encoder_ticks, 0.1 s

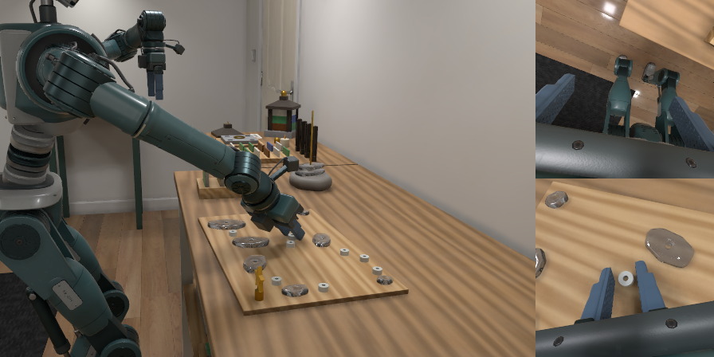R joints 71 91 -101 91 -45 24 -61, 452 -494 26, 63 30 -71, 42 -91 0, 26. L joints 102 51 -75 130 -68 103 -97, 309 170 250, 0 0 -100, 0 -100 0, 110. Torso joints 412. Base. Camera 19 -1359 387, 39 89 -25, 92 -39 2
2851,3083,895,3089,1536,2322,1357,26,3204,2625,1193,3532,1269,3218,947,110,412,0,0,2048

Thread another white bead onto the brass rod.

2848,3080,893,3086,1544,2319,1349,26,3204,2624,1192,3532,1268,3218,947,110,412,0,0,2048
